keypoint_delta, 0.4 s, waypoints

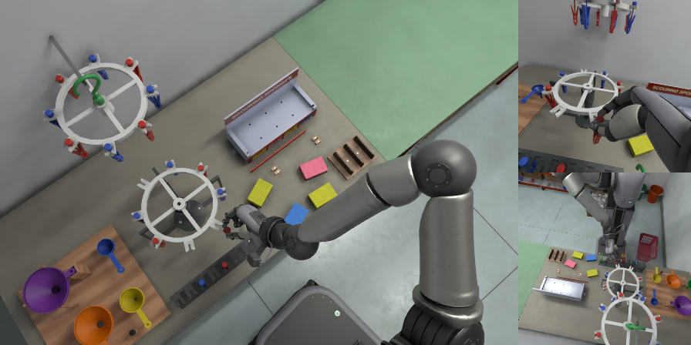R -70 901 134, -60 76 -25, -39 0 92, 3, tips 13 29 104, 13 52 105, 6 37 57, -8 35 51. Base. Camera 1092, 0 96 29, 100 0 0

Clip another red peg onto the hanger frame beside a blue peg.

R501500504498500505502499496t500503499i500498500m500500500r500500500 B500500500
